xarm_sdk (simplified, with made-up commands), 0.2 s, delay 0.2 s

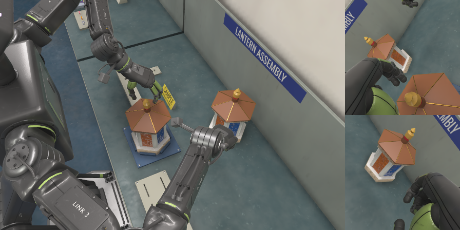R 502 -259 1010, 0 0 -100, 87 50 0, 17, tips 17 24 106, 17 69 108, 6 43 74, -10 40 66, -21 39 59. L 368 4 1040, 0 0 -100, -86 51 0, 59, tips 16 -11 124, 24 -84 125, 6 -86 125, -10 -40 61, -21 -39 55. Base. Camera 218 -588 1731, 24 56 -80, 92 -40 0
right.set_servo_cartesian([501.7, -259.4, 1009.8, -180.0, -0.1, 119.9])
right.set_gripper_position(150)
right.move_thumb(17.2, 24.4, 106.4)
right.move_index(16.9, 69.3, 108.0)
right.move_middle(6.5, 43.3, 73.9)
right.move_ring(-10.0, 39.9, 65.7)
right.move_little(-21.2, 38.7, 59.4)
left.set_servo_cartesian([367.8, 3.8, 1039.6, 180.0, 0.1, -120.4])
left.set_gripper_position(521)
left.move_thumb(15.6, -10.9, 124.4)
left.move_index(23.6, -83.8, 125.0)
left.move_middle(6.0, -85.7, 124.9)
left.move_ring(-9.9, -40.4, 60.7)
left.move_little(-21.3, -39.1, 54.9)
base.move(0.0, 0.0, 0.0)

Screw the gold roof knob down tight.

right.set_servo_cartesian([501.4, -258.8, 1010.0, -180.0, -0.1, 119.9])
right.set_gripper_position(151)
right.move_thumb(16.5, 23.6, 106.5)
right.move_index(16.9, 69.5, 108.0)
right.move_middle(6.5, 43.3, 74.0)
right.move_ring(-10.0, 40.0, 65.3)
right.move_little(-20.9, 38.7, 59.4)
left.set_servo_cartesian([339.8, 38.6, 1098.7, 179.9, 0.1, -120.4])
left.set_gripper_position(537)
left.move_thumb(15.5, -8.8, 124.3)
left.move_index(23.5, -85.3, 124.8)
left.move_middle(6.3, -84.5, 125.1)
left.move_ring(-9.9, -40.5, 63.3)
left.move_little(-21.1, -39.1, 57.8)
base.move(0.1, 0.0, 0.0)
